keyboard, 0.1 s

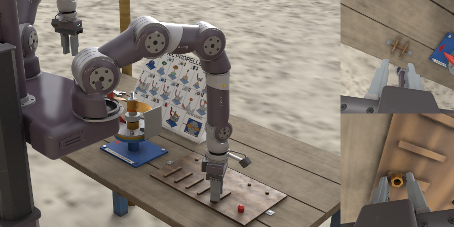R 141 919 1401, 1 100 0, 26 0 97, 32. L -374 637 1933, 0 100 0, 87 0 -49, 30. Base. Camera 945, 0 42 91, 100 0 0

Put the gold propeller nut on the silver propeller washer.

R> a1
